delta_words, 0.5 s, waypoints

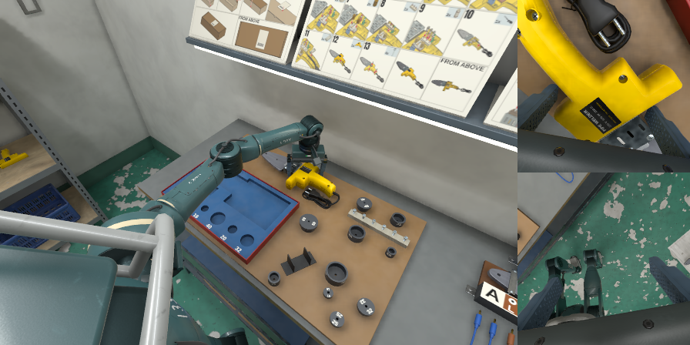R 208 402 -125, 0 100 0, 29 0 -96, 110. L 148 710 701, 0 100 0, -100 0 5, 110. Base. Camera 1561, -3 71 71, 100 4 0

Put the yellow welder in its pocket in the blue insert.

R right 0 L down 6 tipaway 0 close 25 B500500500
